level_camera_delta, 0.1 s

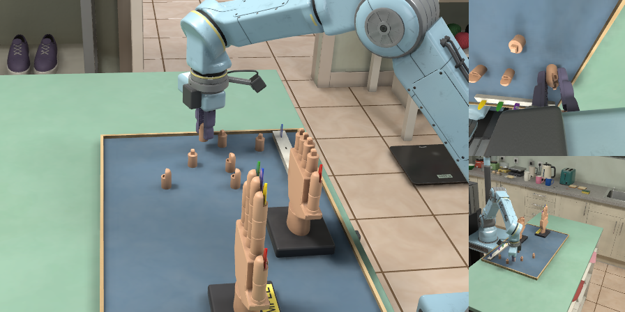R -20 635 1156, 0 100 -1, -53 1 85, 16. Camera 688, 2 51 86, 100 -5 0

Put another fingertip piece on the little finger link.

R515466477500524500484
